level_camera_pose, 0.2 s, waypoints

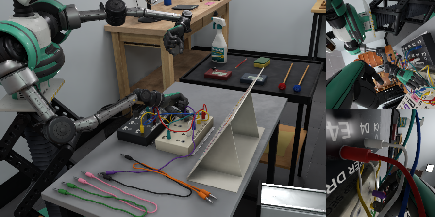R 51 680 1236, 75 61 -26, 32 1 95, 10, tips 15 29 124, 15 64 125, 6 44 74, -10 40 66, -21 39 59. L 26 476 1451, 24 43 -87, 96 1 27, 8, tips 15 -30 124, 15 -63 125, 6 -43 74, -10 -40 66, -22 -39 59. Base. Camera 1550, -3 46 89, 100 7 0
R513670559575561474532501595010t500500500i500500500m500500500r500500500l500500500 L506619613524543413596501527008t500500500i500500500m500500500r500500500l500500500 B500500500

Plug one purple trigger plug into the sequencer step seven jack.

R510669560576561475531500595011m501499500l501500500 L506619613524543413596501527009i500500501r500499498l501499499 B500501500
